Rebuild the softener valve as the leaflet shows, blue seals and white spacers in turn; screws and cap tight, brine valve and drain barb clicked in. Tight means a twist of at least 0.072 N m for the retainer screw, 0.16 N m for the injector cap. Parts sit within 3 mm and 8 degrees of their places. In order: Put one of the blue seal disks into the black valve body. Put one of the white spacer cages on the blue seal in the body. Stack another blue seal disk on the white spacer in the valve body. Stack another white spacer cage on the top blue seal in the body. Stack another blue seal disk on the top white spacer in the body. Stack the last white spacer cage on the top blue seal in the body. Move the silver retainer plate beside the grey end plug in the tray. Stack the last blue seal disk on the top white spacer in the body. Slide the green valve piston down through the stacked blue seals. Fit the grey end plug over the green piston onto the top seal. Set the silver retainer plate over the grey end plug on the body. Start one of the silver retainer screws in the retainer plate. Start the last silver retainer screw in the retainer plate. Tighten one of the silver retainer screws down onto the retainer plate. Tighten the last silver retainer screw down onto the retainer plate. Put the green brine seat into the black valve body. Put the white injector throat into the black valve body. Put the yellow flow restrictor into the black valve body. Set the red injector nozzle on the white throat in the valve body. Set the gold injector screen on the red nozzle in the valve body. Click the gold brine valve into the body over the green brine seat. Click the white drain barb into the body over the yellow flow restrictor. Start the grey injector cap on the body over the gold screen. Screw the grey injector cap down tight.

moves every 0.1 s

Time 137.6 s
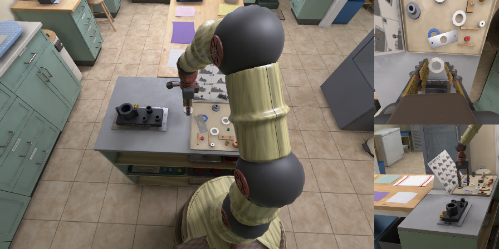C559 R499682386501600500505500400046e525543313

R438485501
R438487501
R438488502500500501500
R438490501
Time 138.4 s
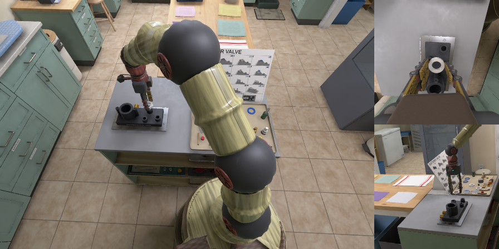C559 R451675388501600500505500400046e503550315

R440498501
R443500501
R452503501
R463506500
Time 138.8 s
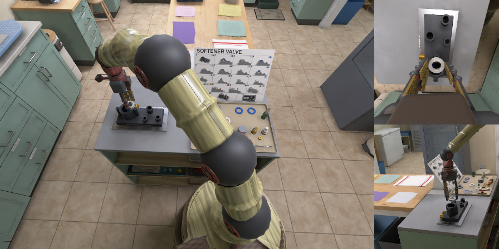C559 R427675388501600500505500400046e491558318

R477509500
R487509500
R496505500
hold
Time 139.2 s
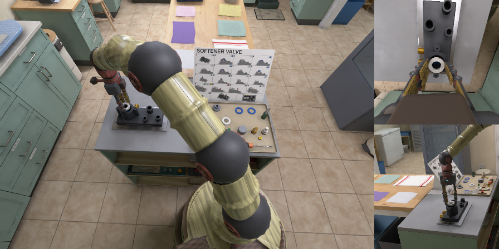C559 R421679388500600500505500400046e487562320

hold
hold
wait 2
R502498500
hold
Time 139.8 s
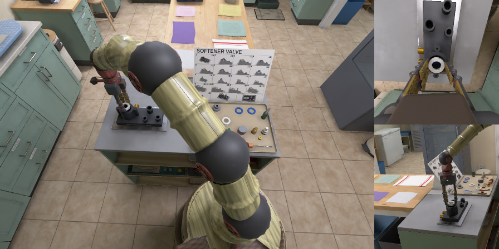C559 R421679388500600500505500400046e486562320

hold
hold
R502501499
R502505499
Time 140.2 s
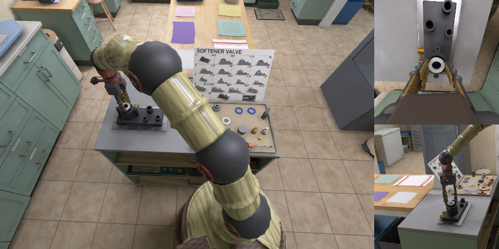C559 R421680388500600500505500400046e486562320

R502506499
R501505499
hold
hold
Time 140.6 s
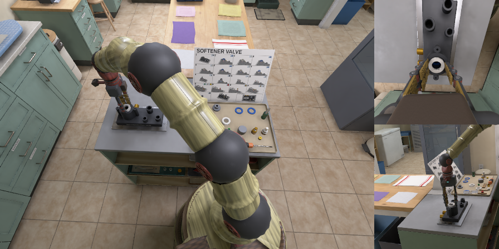C559 R421682388500600500505500400046e486564321

R502498499
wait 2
R501498499500500500510
R501498499500500500508
hold
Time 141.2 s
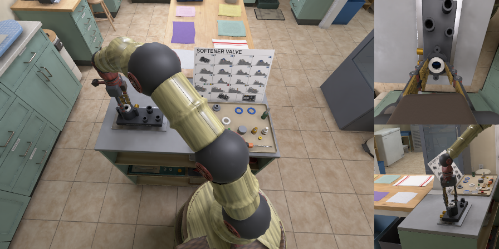C559 R421682388500600500505500400046e486564321

hold
hold
hold
hold
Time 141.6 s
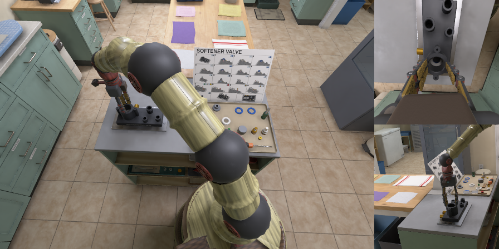C559 R421682388500600500505500400054e486564321

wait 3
R506490500500500500503
R514483500
R531480502500497500500
R548485503500494500500
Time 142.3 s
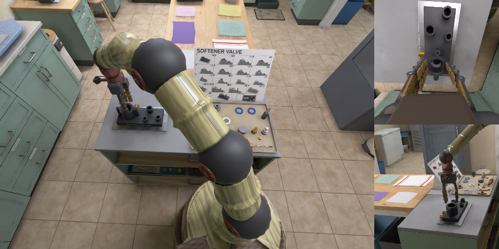C559 R427677389500600500507500400057e490559319

R561490505500490500500
R567493505500486500500
R569497505500483500500
R568499505500481500500
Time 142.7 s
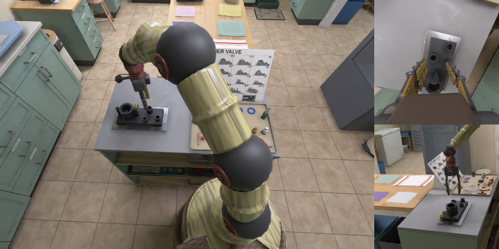C559 R452675391499600500524500403057e503551317

R568500505500479499500
R568501505500478499500
R569502505500477499500
R569504505500476499500
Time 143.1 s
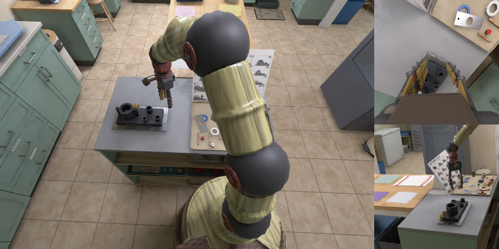C559 R479676393499600500552501415057e516546316

R569504506500475499500
R569505505500475499500
R569506505500475499500
R569507505500475499500
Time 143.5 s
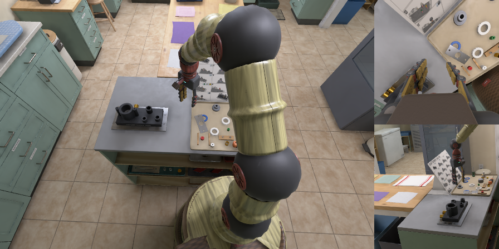C559 R502679395499600500575500434057e527545317

R568507506501476499500
R568509505500477499500
R568510505500478499500
R568512506500479499500
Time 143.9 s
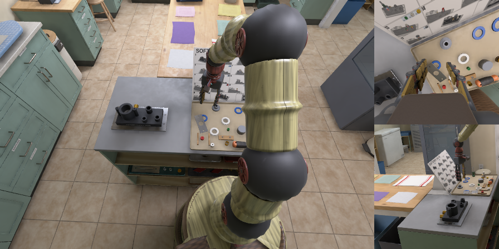C559 R532683398499600500594501466057e538546319

R567513506501480499500
R566515505501482499500
R563518504500485499500
R559520504500489499500
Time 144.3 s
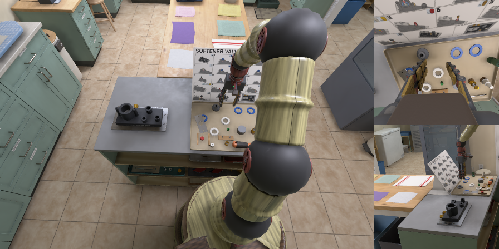C559 R556689400499600500599501488057e550550324

R549522504500494499500
R538522503
R523520501
R512516501501500498500
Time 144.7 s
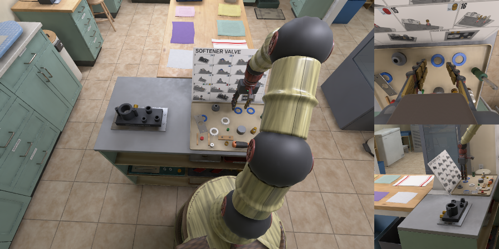C559 R574698401499600499600501496057e558556330

R503508500
R500502499
hold
hold
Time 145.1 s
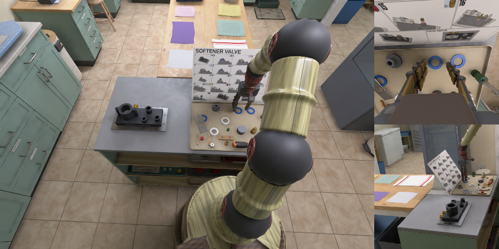C559 R576701402500600500600500496057e559558331

hold
hold
R498498499
R497498499
hold
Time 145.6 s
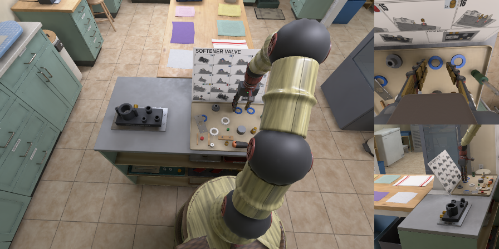C559 R576701402500600500600500496057e558558331

hold
hold
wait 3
R499505499
R498511500
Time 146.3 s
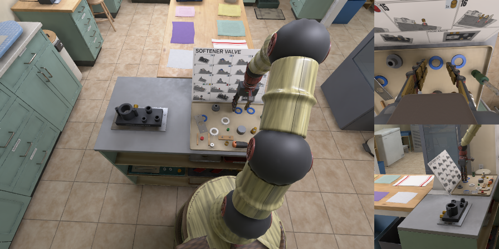C559 R575702402500600500600500496057e558558331

R498513500
R499508500
Re503502510
R499500498
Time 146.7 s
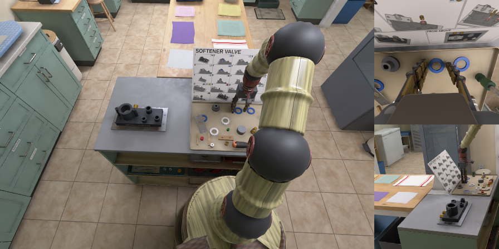C559 R575706402500600500600500496057e559560333

hold
hold
hold
R500499499500500500485
hold
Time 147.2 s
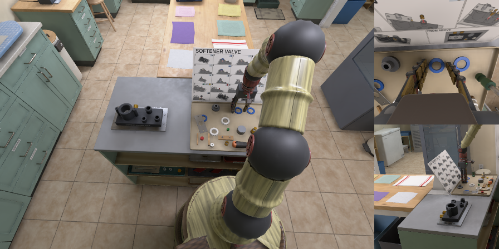C559 R575707403500600500600500496057e559560334

hold
hold
R499499499
hold
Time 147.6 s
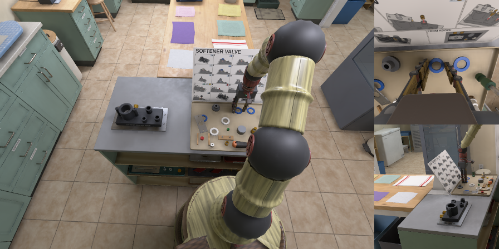C559 R575706403500600500600500496046e559560334

hold
hold
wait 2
R497489498
R491478498
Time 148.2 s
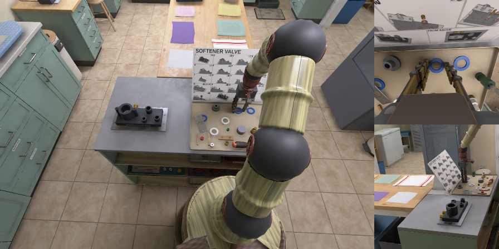C559 R574705402500600500600500496045e558560333

R475467498
R457465495
R444468494
R438473493
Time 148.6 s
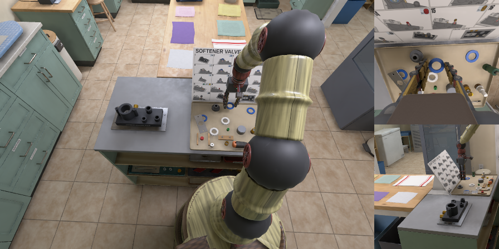C559 R557692401501600501600499496045e550551327

R436478493
R435481493
R434482494
R434484493
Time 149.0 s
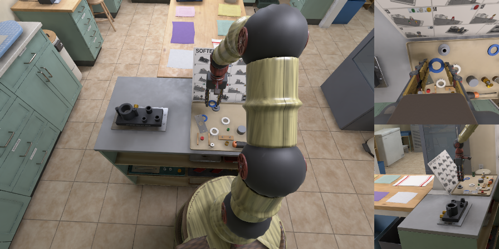C559 R535686399501600500600499496045e538546321

R433485493
R433487493
R433488494
R434489494
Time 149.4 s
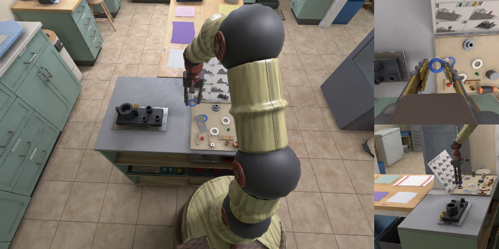C559 R505680396501600500600499496045e527545318

R433490494
R433491493
R433492494
R434493494
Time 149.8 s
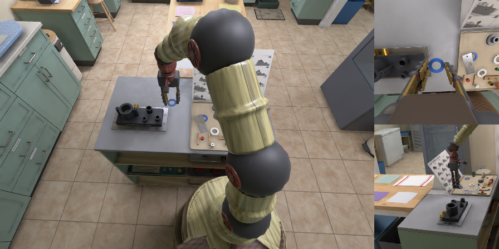C559 R481677394501600500600499496045e516546317

R434494494
R433495494
R433496494
R434497493
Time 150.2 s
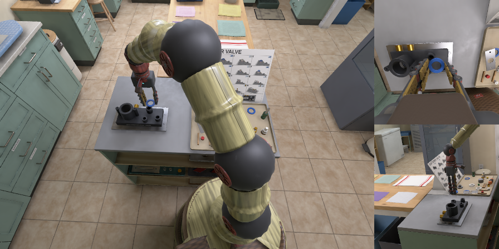C559 R454675392501600500600499496045e504551318

R436499493
R439500494
R447504495
R458506496
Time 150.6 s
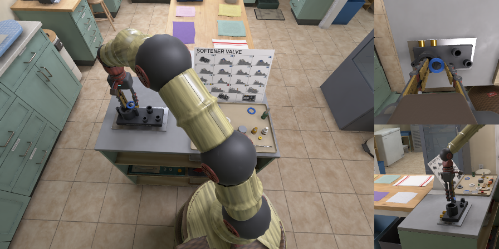C559 R430676389501600500600499496045e491558319

R472508497
R484508498
R494505499
R500501499
